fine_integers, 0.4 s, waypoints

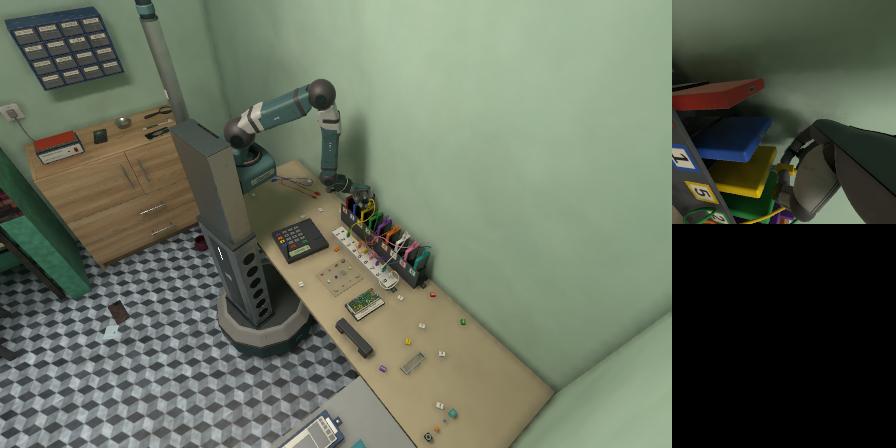R 391 -387 176, -2 -67 -74, 98 -15 11, 1, tips 15 36 106, 19 59 108, 7 45 63. Base. Camera -541 -1028 1249, 51 46 -73, 68 -73 1
39132,-38713,17612,19464,15938,-6358,51,1481,3638,10586,1891,5853,10845,656,4524,6280,0,0,0

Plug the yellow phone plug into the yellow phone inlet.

39094,-38656,17342,19464,15944,-6360,1,1981,5538,9486,2218,4000,9532,658,4451,6327,-14,0,-3
